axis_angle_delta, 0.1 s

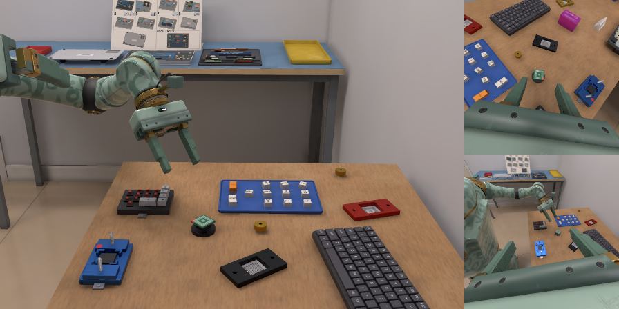R 400 -266 372, 25 86 -45, 96 -16 23, 110. L 581 58 126, 38 -59 -71, -84 -54 0, 56. Base. Camera 600 -841 531, 8 91 -40, 100 -9 0

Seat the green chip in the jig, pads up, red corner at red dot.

right position: 0.0 0.0 0.5; rotation: 0.68 -0.73 -0.07 0.1
left position: 1.8 -3.1 -3.2; rotation: 0.43 0.48 0.76 3.9
